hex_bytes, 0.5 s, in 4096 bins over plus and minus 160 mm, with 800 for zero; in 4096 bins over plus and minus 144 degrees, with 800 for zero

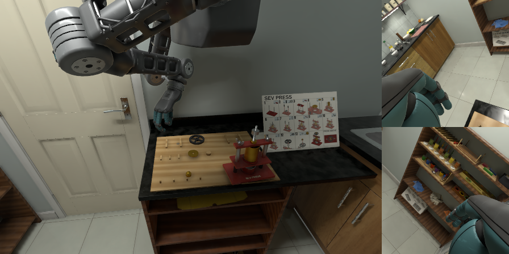R -426 124 694, 0 100 0, -94 0 -34, 96, tips 15 -12 123, 21 106 124, 4 106 125, -13 107 122. L -104 343 587, 0 100 0, 50 0 86, 34, tips 15 -22 124, 23 -72 125, 7 -71 125, -10 -40 66. Base. Camera 1465, -1 51 86, 100 2 0

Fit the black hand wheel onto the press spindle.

8008008008008008000008008008008008008008008008008008008008068139DE7FE7FF5F30007FE9847F78016747F78016728048008008008057FF800
